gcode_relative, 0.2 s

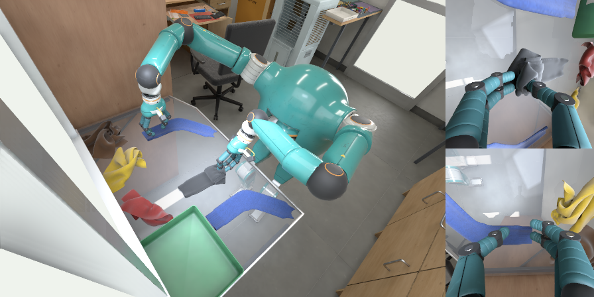R 537 -319 934, 0 -1 -100, 100 -7 0, 34, tips 0 -26 145, 12 25 147, -12 25 146. L 434 -42 880, 49 -8 -87, 86 -13 49, 15, tips 0 16 145, 12 -16 146, -12 -16 146. Base. Camera 814 228 1574, -50 -38 -78, -71 69 12

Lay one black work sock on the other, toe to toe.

T1 G91 G1 X0.0 Y0.0 Z0.0 A0.0 B0.0 C0.0 S34.0
T2 G91 G1 X-3.7 Y-0.1 Z-0.3 A0.0 B0.0 C0.0 S36.9
T2 M100 (thumb) 0.0 1.8 0.5
T2 M100 (index) 0.0 -0.6 0.2
T2 M100 (middle) 0.0 -1.5 0.3
